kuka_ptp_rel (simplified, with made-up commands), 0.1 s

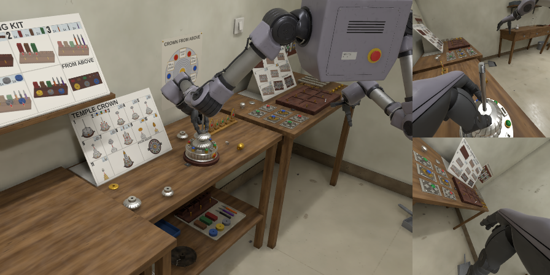R joints -34 8 138 149 63 -155, 308 -283 187, 12 -38 -92, 92 -30 25, 96, tips 15 -12 123, 26 105 124, 5 106 125, -16 106 122, -40 102 103. L joints 4 39 84 81 -94 -50, 346 387 134, -45 -21 -87, -53 85 7, 14, tips 15 -22 125, 21 -57 127, 5 -45 63, -12 -43 56, -28 -40 51. Torso joints 660. Base. Camera -1170 741 888, 87 -21 -45, -21 -98 5

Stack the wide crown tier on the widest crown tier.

L: PTP_REL {A1 -0.06, A2 0.13, A3 0.18, A4 0.14, A5 0.00, A6 0.14}
L: GRIP(1.8)
L: SET_thumb({thumb_x -0.1, thumb_y 2.1, thumb_z 0.0})
L: SET_index({index_x 0.0, index_y -1.2, index_z -1.0})
